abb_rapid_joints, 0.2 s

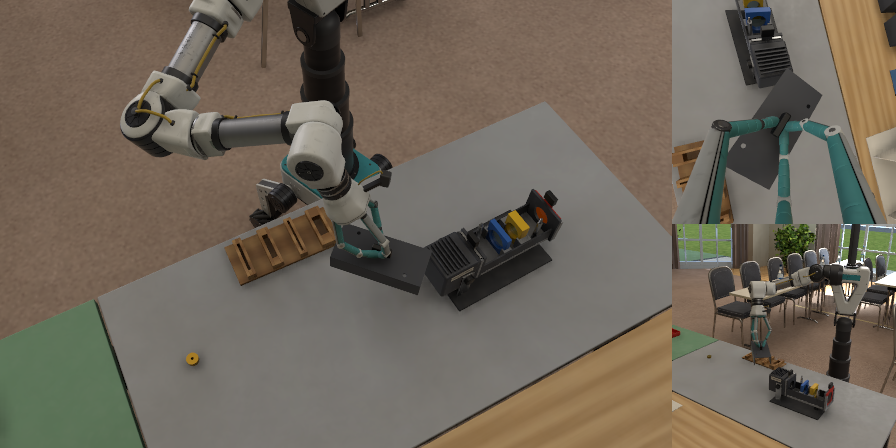R joints 16 69 -7 119 73 -83 94, 544 -426 223, 38 17 -91, 45 -89 2, 5, tips 0 -15 199, 1 4 198, -7 4 197. Torso joints 424. Base. Camera 893 -907 1291, -36 38 -85, 75 66 -3
MoveAbsJ [15.8,69.2,-6.6,119.2,73.3,-83.4,93.8], vmax, fine, tool0;
g_MoveTo 5.3;
Set_thumb [0.0,-14.7,198.7];
Set_index [0.8,4.4,198.3];
Set_middle [-6.9,4.2,196.8];
Set_torso [424.2];
Set_base [0.0,0.0,0.0];

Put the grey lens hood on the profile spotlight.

MoveAbsJ [32.0,60.9,-17.8,115.8,73.6,-90.6,86.7], vmax, fine, tool0;
g_MoveTo 15.1;
Set_thumb [0.0,5.7,191.2];
Set_index [-15.0,-16.8,187.3];
Set_middle [11.2,-6.7,188.1];
Set_base [0.0,-0.2,0.0];
